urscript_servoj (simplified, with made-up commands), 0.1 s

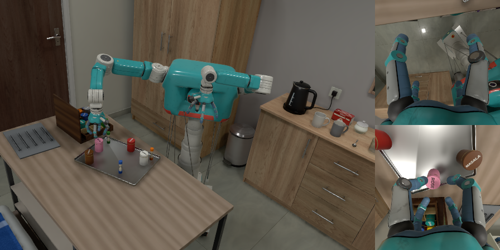R joints 83 86 -88 87 -76 78 -81, 470 -496 131, 0 1 -100, 12 -99 -1, 53, tips 0 -33 123, 33 0 124, 0 33 124, -33 0 123. L joints 112 35 -73 87 -66 97 -12, 418 31 308, 0 0 -100, 0 -100 0, 126, tips 0 73 123, 73 0 123, 0 -73 123, -73 0 123. Torso joints 424. Base. Camera 1819 7 1071, -86 -3 -51, -10 99 12
right: servoj([1.4420, 1.4970, -1.5404, 1.5172, -1.3252, 1.3559, -1.4091])
right: rq_move(148)
right: set_thumb([0.000, -0.033, 0.123])
right: set_index([0.033, 0.000, 0.124])
right: set_middle([0.000, 0.033, 0.124])
right: set_ring([-0.033, 0.000, 0.123])
left: servoj([1.9621, 0.6103, -1.2745, 1.5110, -1.1520, 1.6855, -0.2173])
left: rq_move(0)
left: set_thumb([0.000, 0.073, 0.123])
left: set_index([0.073, 0.000, 0.123])
left: set_middle([0.000, -0.073, 0.123])
left: set_ring([-0.073, 0.000, 0.123])
set_torso([0.424])
set_base([0.000, 0.000, 0.0000])

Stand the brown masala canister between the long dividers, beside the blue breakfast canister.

right: servoj([1.4414, 1.3176, -1.5249, 1.2269, -1.3240, 1.3991, -1.5136])
right: set_index([0.033, 0.000, 0.123])
right: set_middle([0.000, 0.033, 0.123])
right: set_ring([-0.034, 0.000, 0.123])
set_base([0.000, 0.000, 0.0002])
